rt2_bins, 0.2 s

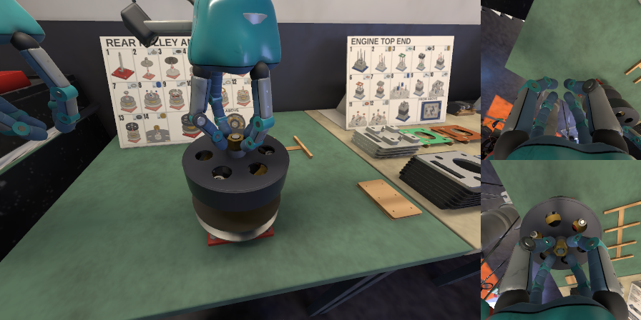R 340 -37 169, 0 0 -100, 48 -88 0, 28, tips 0 -21 123, 21 0 123, 0 21 123, -21 0 123. L 371 181 188, -1 -1 -100, 99 -13 0, 18, tips 0 15 123, 15 0 123, 0 -16 124, -15 0 123. Base. Head -9 38. Camera 162 -14 269, 78 -13 -62, -16 -99 0

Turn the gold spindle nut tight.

0 128 128 128 129 128 219 198 128 128 128 128 128 128 128 128 128 128 128 128 128 128 128 128 128 128 219 128 128 128 128 128 128 128 128 128 128 128 128 128 128 128 128 128
